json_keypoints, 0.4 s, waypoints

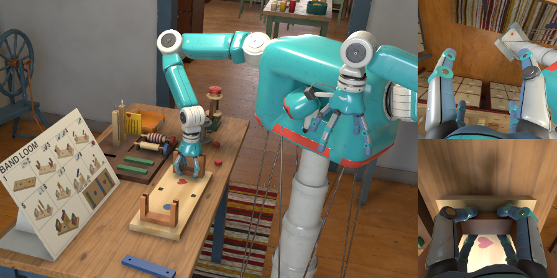R 274 -321 35, 2 1 -100, 23 97 2, 51, tips 0 -31 121, 31 0 121, 0 33 122, -33 0 122. L 348 271 434, 0 0 -100, 0 -100 0, 126, tips 0 73 123, 73 0 123, 0 -73 123, -73 0 123. Base. Camera 1258 754 915, -63 -63 -46, -73 68 6
{"right": {"points": [271.8, -322.5, 154.5, 265.9, -355.4, 33.9, 282.4, -286.2, 35.2], "thumb": [0.0, -31.3, 120.9], "index": [30.6, 0.0, 120.9], "middle": [0.0, 33.2, 121.9], "ring": [-33.1, 0.0, 121.8]}, "left": {"points": [348.0, 270.7, 554.1, 348.2, 197.5, 434.2, 348.2, 343.6, 434.1], "thumb": [0.0, 72.7, 123.1], "index": [72.8, 0.0, 123.1], "middle": [0.0, -72.8, 123.1], "ring": [-72.8, 0.0, 123.1]}, "base": [0.0, 0.0, 0.000]}

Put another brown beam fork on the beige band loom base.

{"right": {"points": [271.4, -323.7, 155.2, 263.0, -367.1, 34.3, 284.6, -276.7, 36.1], "thumb": [0.0, -44.8, 124.0], "index": [44.5, 0.0, 124.2], "middle": [0.0, 42.0, 123.5], "ring": [-41.7, 0.0, 123.7]}, "left": {"points": [348.5, 270.4, 554.1, 348.7, 197.1, 434.3, 348.6, 343.2, 434.0]}, "base": [-0.1, 0.0, -0.001]}
